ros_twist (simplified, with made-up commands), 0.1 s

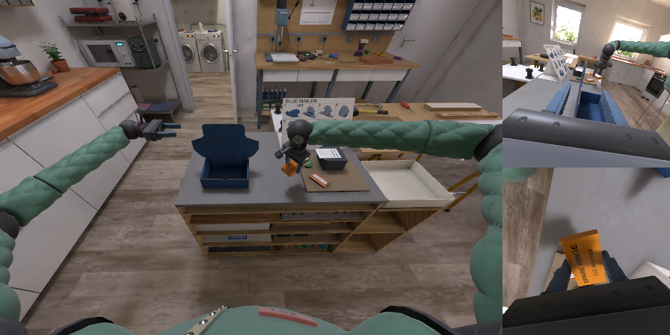R 682 -208 889, 15 -9 -98, 79 61 6, 55. L 813 324 1007, -4 -100 0, -100 4 0, 56. Base. Camera 145 -1 1429, 70 -2 -71, -3 -100 0

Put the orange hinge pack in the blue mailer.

right_twist: {linear: {x: -0.005, y: 0.246, z: 0.000}, angular: {x: -0.02, y: -0.08, z: 1.05}}
right_gripper: {position: 0.049}
left_twist: {linear: {x: 0.000, y: 0.000, z: 0.000}, angular: {x: 0.00, y: 0.00, z: 0.00}}
left_gripper: {position: 0.056}
cmd_vel: {linear: {x: 0.000, y: 0.000}, angular: {z: 0.00}}
